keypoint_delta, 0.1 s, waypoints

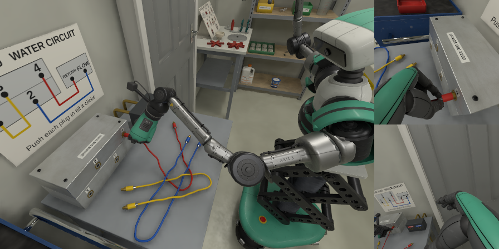R 292 131 927, -55 52 -65, -82 -19 55, 96, tips 15 -12 123, 21 106 124, 4 106 125, -13 107 122, -28 104 102. L -213 499 473, -49 78 39, 30 -27 91, 0, tips 14 -38 124, 16 -55 126, 7 -44 64, -10 -41 57, -21 -40 52. Base. Camera 603, -1 68 73, 100 1 0

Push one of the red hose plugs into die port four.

R496502502500499501500500501 L498501499500498502500498502t504472487i506532484m500500500r500500500l500500499 B500500500
